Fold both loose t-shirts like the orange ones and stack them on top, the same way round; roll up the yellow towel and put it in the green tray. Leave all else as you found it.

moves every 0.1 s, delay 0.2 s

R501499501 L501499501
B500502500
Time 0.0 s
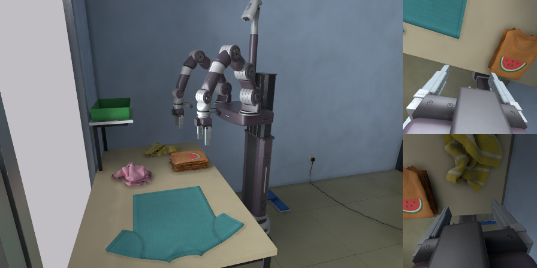C518 R461617658500600500464500593094e494501676 L504606549501600501465500594094e537497581

B502508499
B503515498
B505523498
B506530498
B508538497
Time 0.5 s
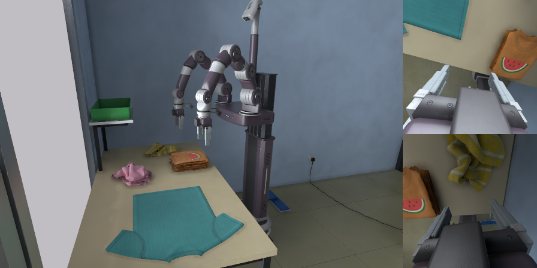C518 R462617653500600499465501594094e495501671 L504606544501600500465500594094e538497575

B509544496
B511550495
B512555495
B513559495
B513563494
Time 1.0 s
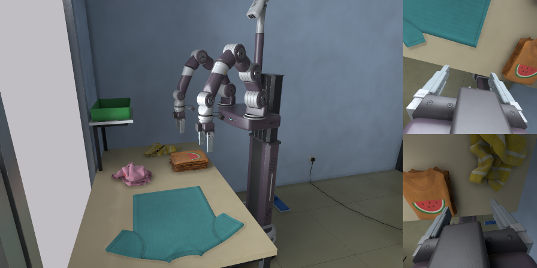C518 R465617632500600500466500594094e498501653 L506606522501600500466500594094e540497556

B514567494
B515569494
B515570494
B515570493
B515569493
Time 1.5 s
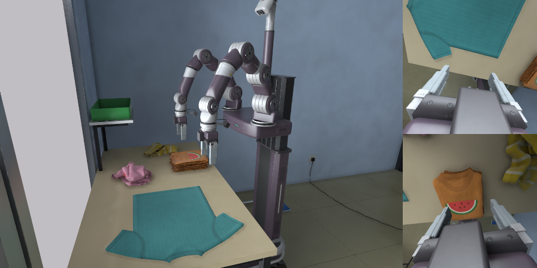C518 R470617599500600500468500595094e503501620 L508606488501600501468500595094e543497522

B514569494
B514567494
B514563494
B513559495
B511555495
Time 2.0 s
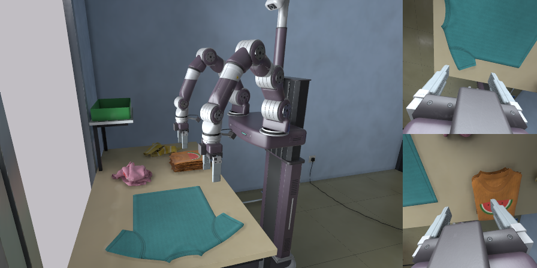C518 R474617563500600500470500595094e507501583 L510606452501600501471499596094e545497485

B510550495
B509544496
B508538497
B507530498
B505523498
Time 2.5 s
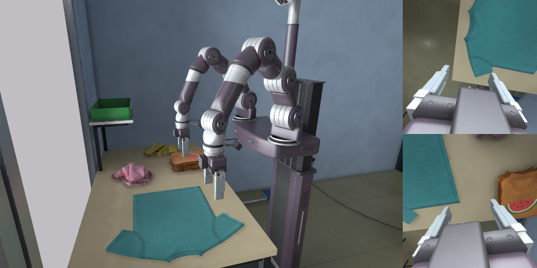C518 R477617537500600500472500596094e510501556 L510606425501600501472499596094e546497457

B503516498
B501508499
hold
hold
hold
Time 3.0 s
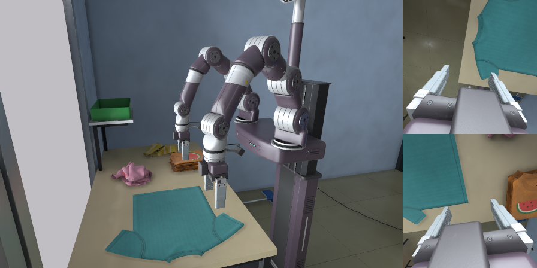C518 R477617529500600500472500596094e511501545 L510606416501600501473499596094e547497446

hold
hold
hold
hold
hold
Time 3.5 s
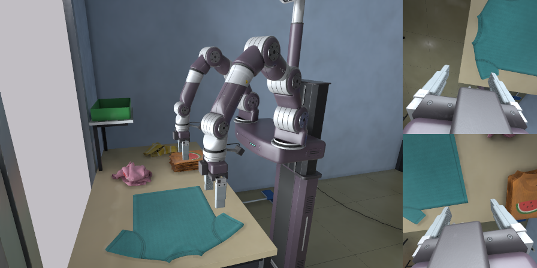C518 R477617529500600500472500596094e511501545 L510606416501600501473500596094e547497445

R505503500500493500496 L507506511500500500496
R509507498500486500491 L514514521500500500491
R510509497500483500500 L516517524
R510509497500482500496 L516516524500500500496
R510509498500483500500 L515516522
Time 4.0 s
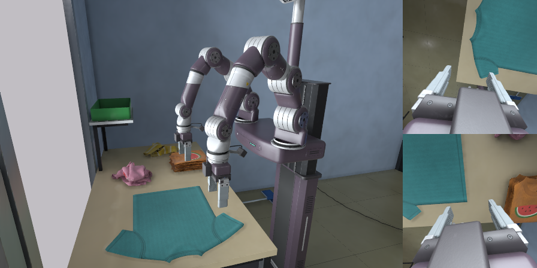C518 R480620528500600500457500590085e511502543 L515611423501600500473500596085e547497447

R509509498499483500495 L515516522500500500495
R509510498499483500500 L514516521
R509511498500483500496 L513516520500501501496
R508511498500483500500 L512516519
R507510498500483500496 L512515518500500500496
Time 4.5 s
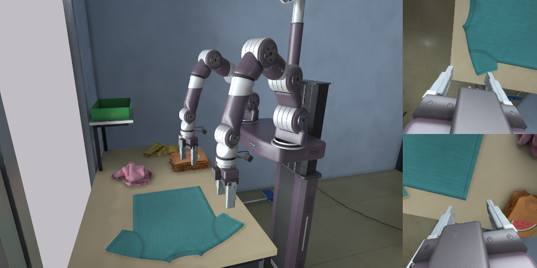C518 R484625526500600500432500574072e511504541 L522619433501600500473500596072e546498449

R507511499500483500500 L512516517
R507512499500483500495 L511516516500500500495
R507512498499484500500 L510516516
R506511499499484500496 L509515515500500500496
R506512499500483500500 L509516513
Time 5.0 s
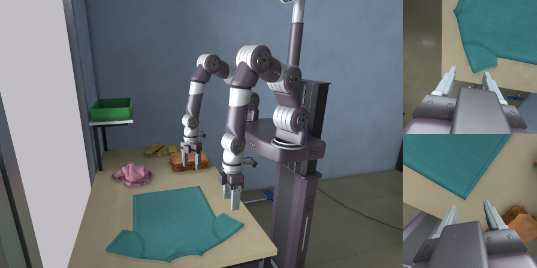C518 R488632525500600500412500548063e509509538 L528629442501600500473500596063e542503450

R506512499500483500495e497506496 L509516512500501501495e495515503
R505512499500483501500 L508516512
R505513500500483500496 L507516511500500500496
R504513499499483500500 L506516509
R504514500500484500496 L505516508500500500496
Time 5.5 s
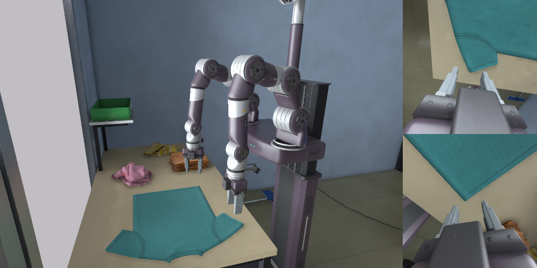C518 R490639524500600500402500518050e507514534 L532638448500600500474500597050e538511451

R504513500500487500500 L504515507
R504513499500490500495 L504515507500500500496
R504515500499491501500 L504516507
R503516500499492501496 L503516506500500501496
R503516500500492500500 L504515505
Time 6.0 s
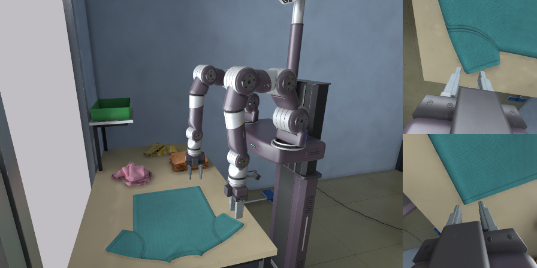C518 R492648523500600500400500491041e504522531 L534648452501600500474500596042e531521451

R502515500500491500495 L503515504500500500496
R502516500500491500500 L502516504
R502515500500492500500 L501514503
R501509500 L501508502
R501503501
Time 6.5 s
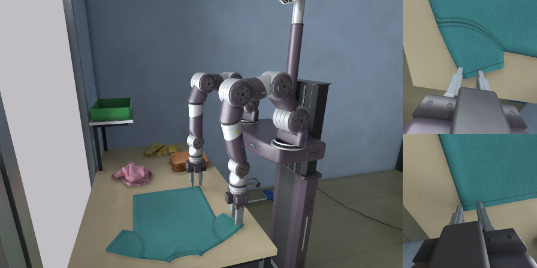C518 R493656523500600500403501476032e502529529 L535656454501600500474500597034e528529451

hold
hold
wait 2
R501499501
R501498501 L501499501
hold
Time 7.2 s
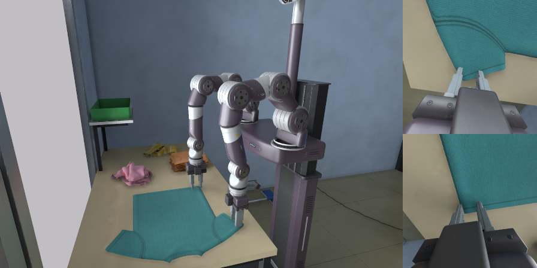C518 R493658523500600500403500474032e502531528 L535658454500600500474500596034e528531451

R501499501
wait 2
R501502501 L501501501
R501504501 L501504501
R500505501 L500505501
R500506501 L499505500
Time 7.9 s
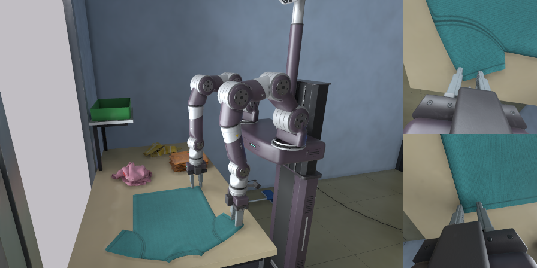C518 R493658523500600500403500474032e502531528 L535658455500600500474500596034e527532451

R500506501 L500505501
R501505502 L501505501
hold
L501505501
hold
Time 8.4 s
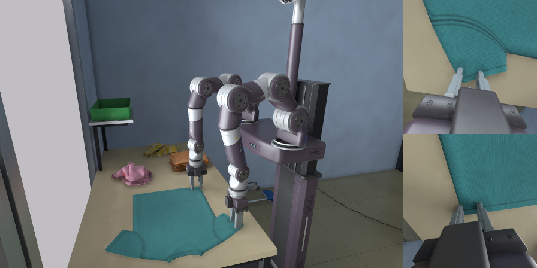C518 R493660523500600500403500474032e501534528 L535660455500600500474500596034e527534451

hold
R500503501500500499496 L501503501499500500496
R500502501500500499492 L500502501499500500490
R499502501
R500502501500500499495 L500502500500500500496
R500502501
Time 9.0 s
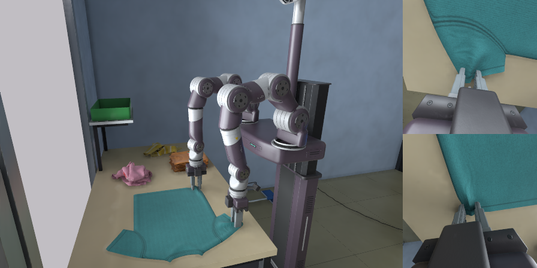C518 R493660523499600500403499474024e501534528 L535660455500600500474500596024e527534451

R500502501500500500495 L501501500500500500495
R499502501
R499502501500500500496 L501502501499500500495
hold
R500502500500500499497 L500501501500500500497
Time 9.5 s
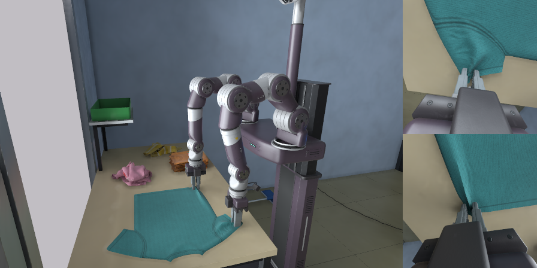C518 R492660523500600500404499474014e501534528 L535660455500600501474499597015e527534451

R499502500
R499502500500500500500 L501502500500500500495
R499502500
R499502500
hold
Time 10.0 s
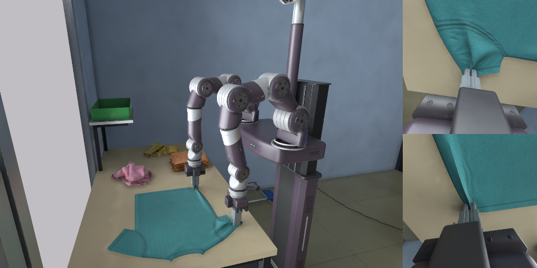C518 R492660523500600500404500474005e500534529 L535660455500600500474500596003e527534451

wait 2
R500501500 L500501500
R499499500 L500496500
R498496500 L499491500
R498493500 L498488500
R499492500 L498487500
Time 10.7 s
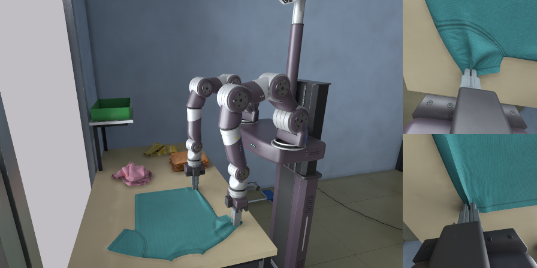C518 R491660523500600500404500474005e500534529 L535659455500600500474500596003e527533451

R499492500 L499487500
R499492500 L498488500
R499495500 L499493500
hold
hold
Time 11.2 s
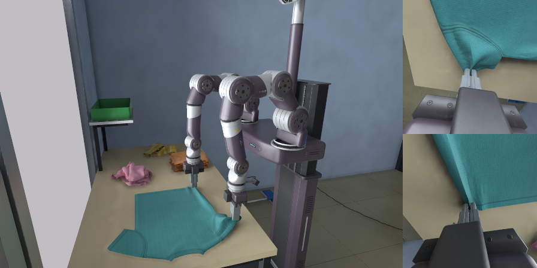C518 R490656523500600500404500474005e501530529 L533653454500600500474500596003e529526452

hold
L501499501
hold
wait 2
R501496501 L497486499
R501493501 L493473498
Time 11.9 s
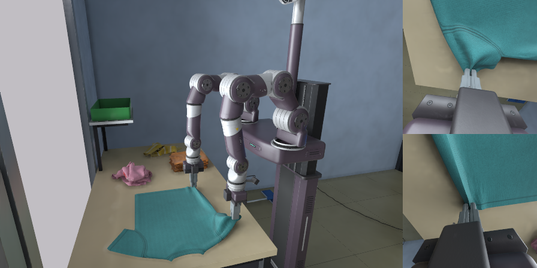C518 R490656523500600500404500474005e501530530 L533652454500600500474500596003e529526452

R499492501 L487471497
R496493500 L482476496
R494494499 L477481494
R493495498e501498501 L474484493e497487502
R492495498 L472486492
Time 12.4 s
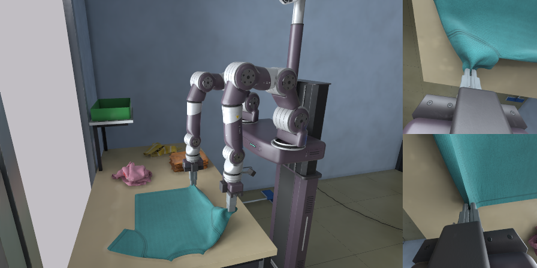C518 R489653523500600500404500474005e502528530 L528642453500600500474500596003e533515455

R491496498 L471487492
R492497498 L470490492
R492497498 L468492491
R491498498 L467495491
R490499497 L466498491
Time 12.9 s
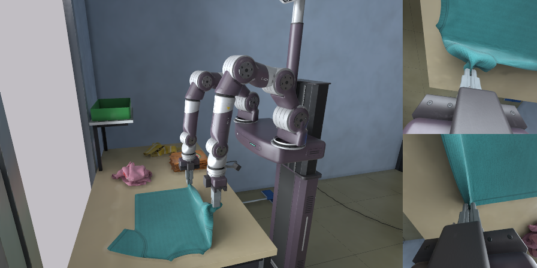C518 R484651521500600500404500474005e501527531 L512635449500600500474500596003e531511456

R491500498 L466501491
R491501498 L466503491
R492501498 L467506491
R492502498 L469508491
R492503498 L471511492
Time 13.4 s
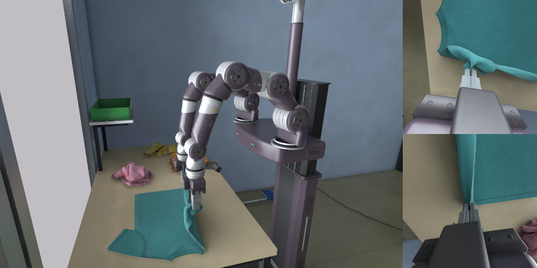C518 R478651520500600500404500474005e499528532 L492635443501600500474500596003e524519455

R492503498 L473513493
R494504499 L475516493
R494505499 L478517494
R496505499 L481519495
R496505499 L485521496
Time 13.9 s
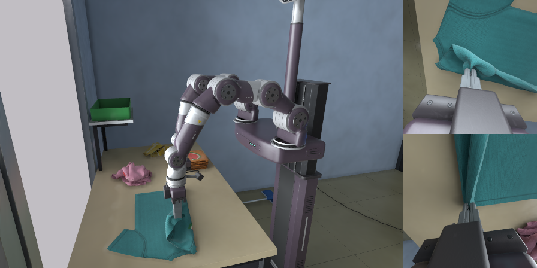C518 R474653519500600500404500474005e498531532 L478641439501600501474500597003e518529453

R497506500 L489522496
R498506500 L492520497
L496512499
hold
L501500501
